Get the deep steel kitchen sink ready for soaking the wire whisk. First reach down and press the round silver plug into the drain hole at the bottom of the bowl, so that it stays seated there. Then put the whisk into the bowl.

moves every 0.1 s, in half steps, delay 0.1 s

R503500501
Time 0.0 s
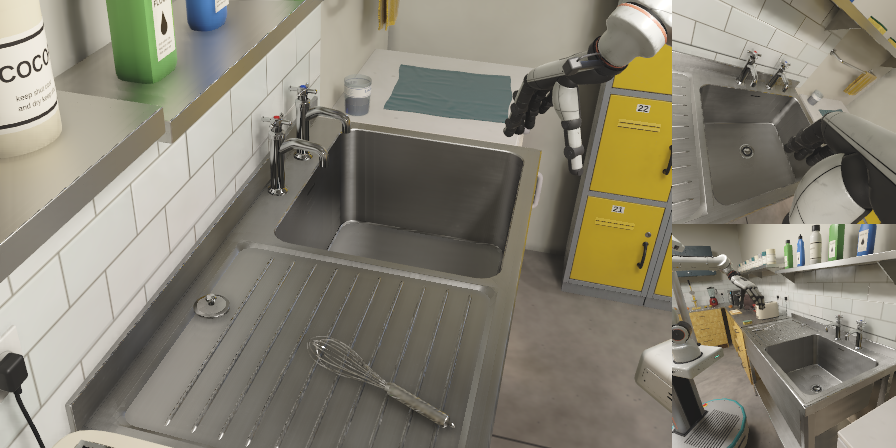C533 R595658560501600500452501588136t521485675i530648677m506649678r482650673l460647646e712598497

R490504498
R472508494
R454518490
R439524487
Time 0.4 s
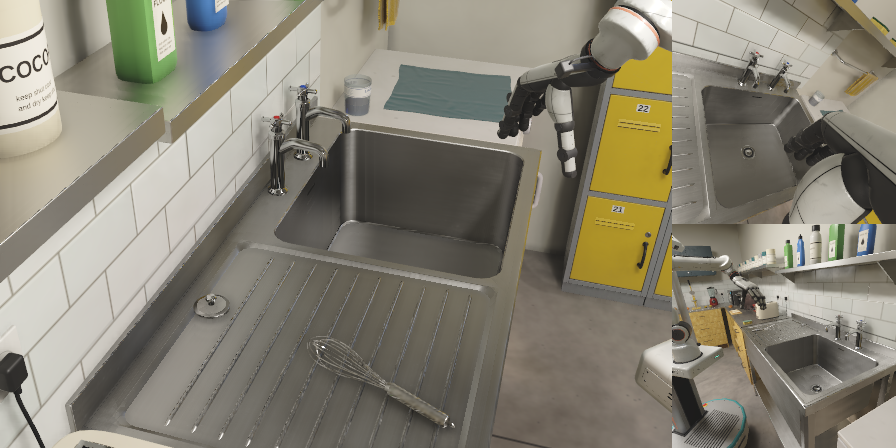C533 R591660560501600500452501588136t521484675i530648677m506649678r482650673l460647646e710597498

R424530486
R414534483
R406536480
R404536481
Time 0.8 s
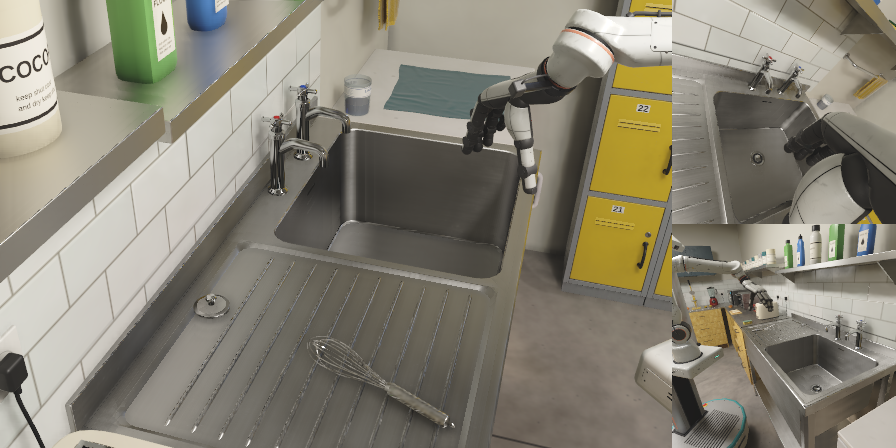C533 R574667556502600500452501588136t521484675i530648677m506649678r482650673l460647646e696595504

R406536480
R406536480500498504500
R406536480498494505500
R408536481498492508500
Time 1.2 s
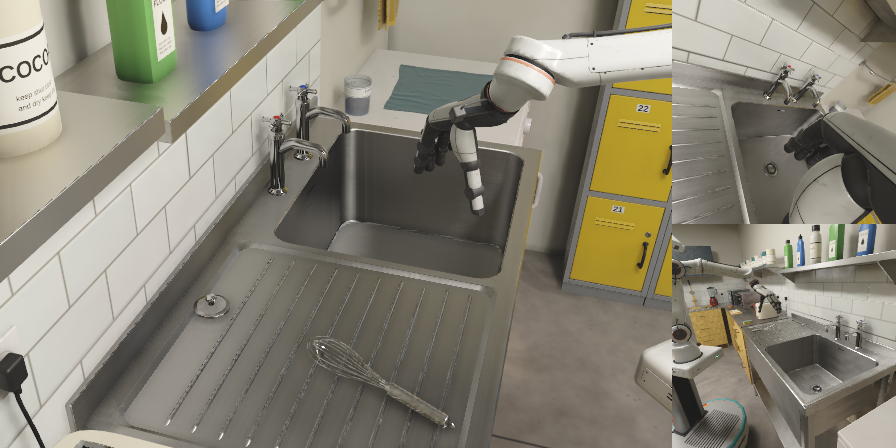C533 R552675552502600500451501587136t521484675i530648677m506649678r482650673l460647646e676597508

R406536482498488510500
R406534482498486513500
R406534482498484513500
R409534483498482513500
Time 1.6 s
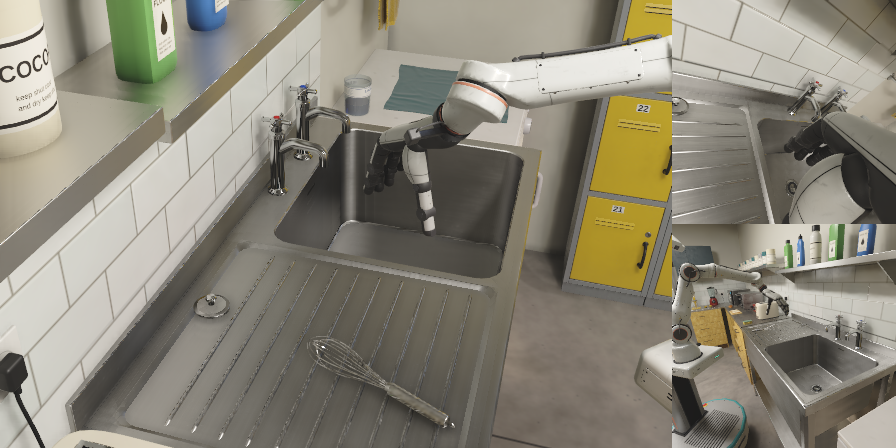C533 R528685547496600498442500582136t521484675i530648677m506649678r482650673l460647646e656604510

R406534482497480515500
R407534484495480516500
R407534484497480515500
R409536483497480515500
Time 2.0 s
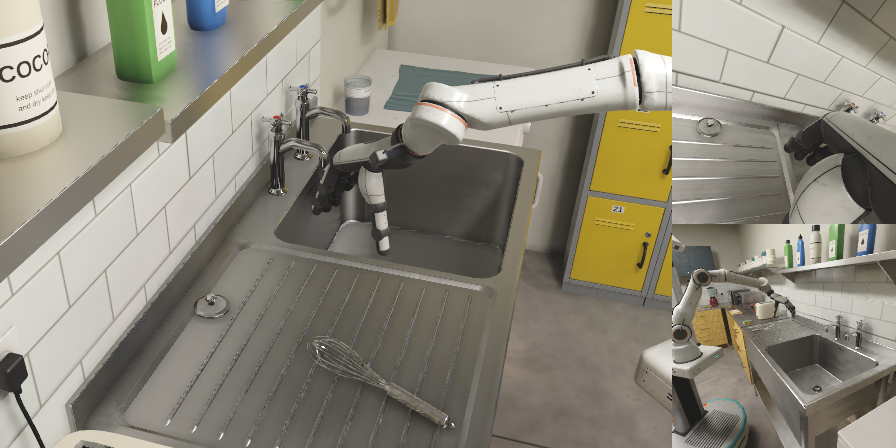C533 R510692544490599494432497573136t521484675i530648677m506649678r482650673l460647646e646609511

R408536481497480515500
R407538484497482515500
R408540485497482515500
R410542484497482515500
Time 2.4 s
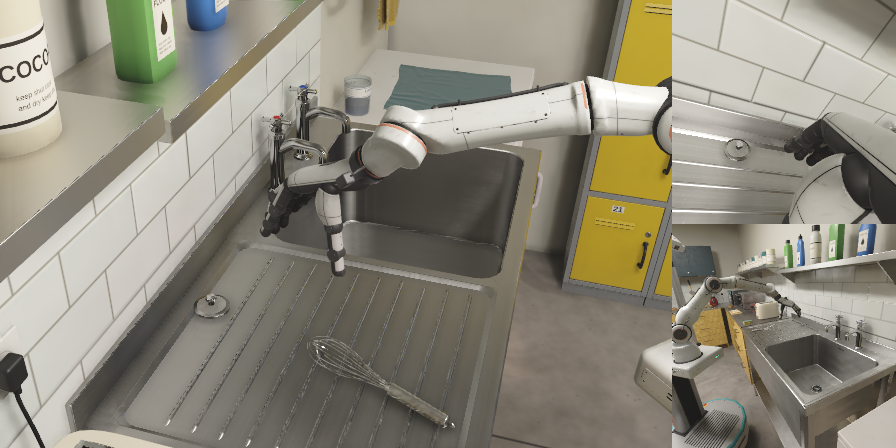C533 R489702539483598490422493562136t521484675i530648677m506649678r482650673l460647646e632621514

R413544485497484515500
R416546488496488514500
R426548489497490511500
R441546491498492510500
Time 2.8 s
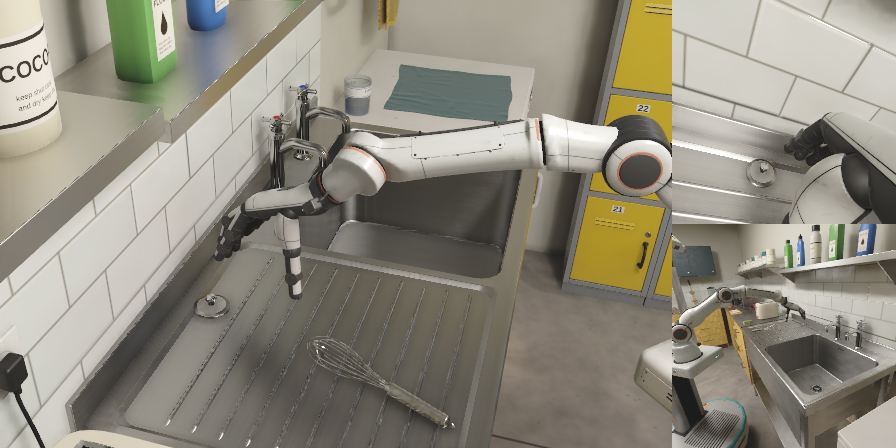C533 R470712536478597485416489553136t521484675i530648677m506649678r482650673l460647646e618638516

R460540494
R476530497
R487518500
R496506500
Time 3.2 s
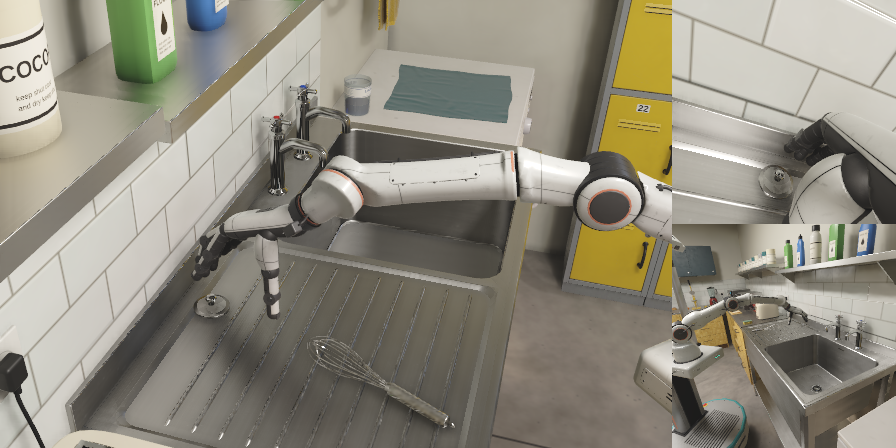C533 R461721534476596485415487551136t521484675i530648677m506649678r482650673l460647646e610654517

hold
hold
hold
hold
hold
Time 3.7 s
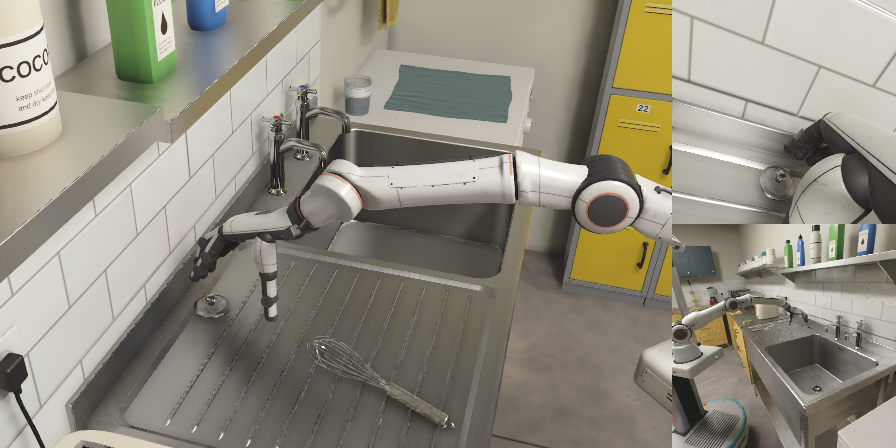C533 R461722534475596485415486551136t521484675i530648677m506649678r482650673l460647646e610656517

R506492499
hold
hold
hold
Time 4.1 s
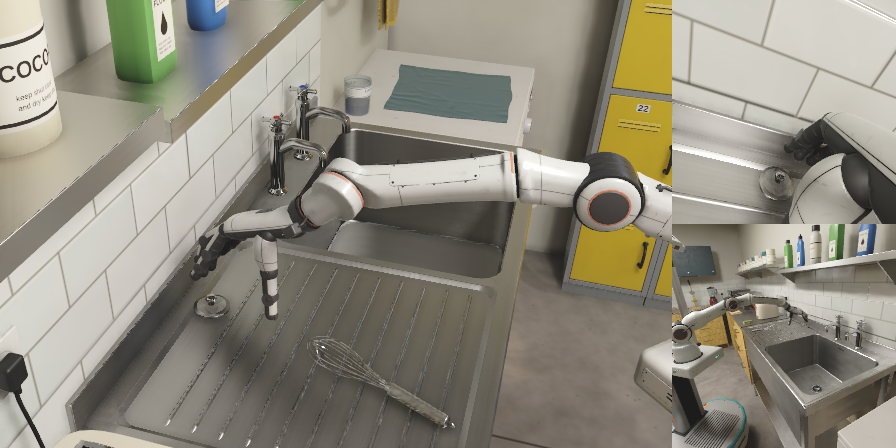C533 R461721534475596485415486551136t521484675i530648677m506649678r482650673l460647646e610655517

hold
R504510495499498498500
R502524492499498494500
R502534492500498491500
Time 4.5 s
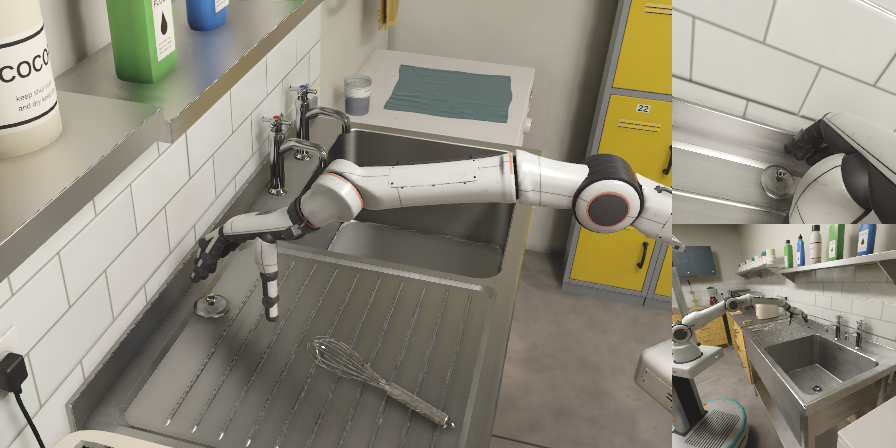C533 R461723534477596484415488551136t521484675i530648677m506649678r482650673l460647646e610655517

R503530494500498491500
R504524495
R504516498501498497500
R504506498
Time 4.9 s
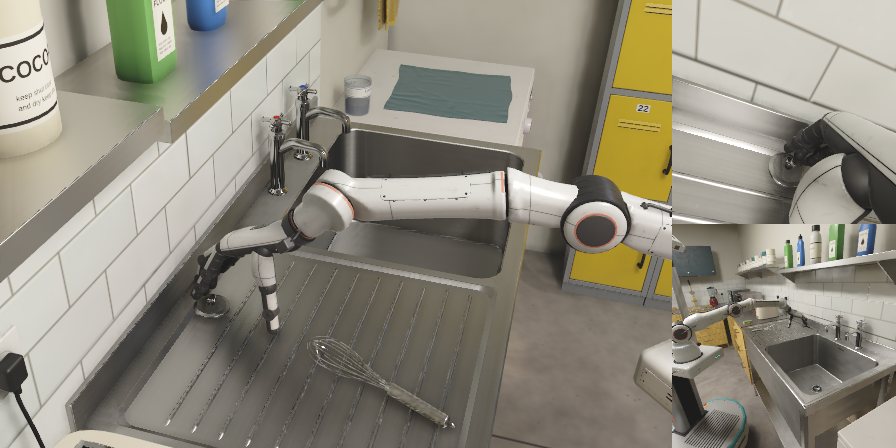C533 R461730533482597484414492550136t521484675i530648677m506649678r482650673l460647646e607665517

hold
hold
R514500497501498497500
R528500494503496496500
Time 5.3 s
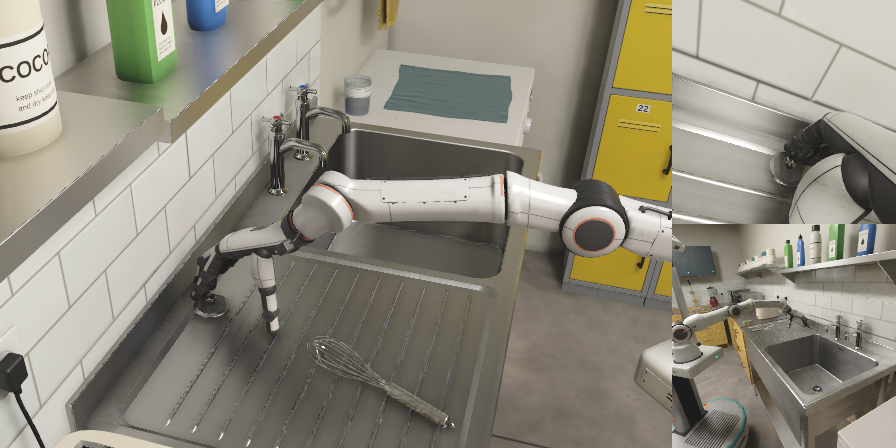C533 R461730533482597484413492549136t521484675i530648677m506649678r482650673l460647646e607667517

R541498492504494495500
R549496490507490492500
R555496489510486490500m500497501
R560496489511484487500
